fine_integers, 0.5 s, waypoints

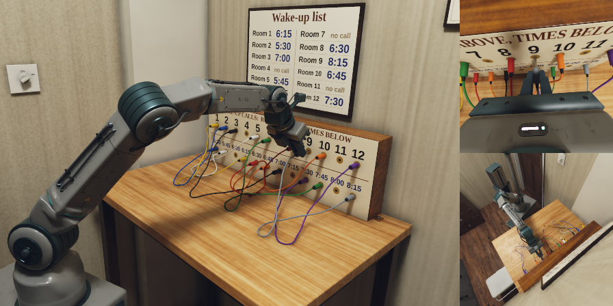R 644 -381 163, 60 -20 -77, -31 -95 0, 13. Camera -378 -719 497, 83 47 -31, 49 -87 2
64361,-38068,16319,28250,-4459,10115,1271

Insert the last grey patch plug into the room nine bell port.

67089,-38952,16314,28183,-4460,10189,0
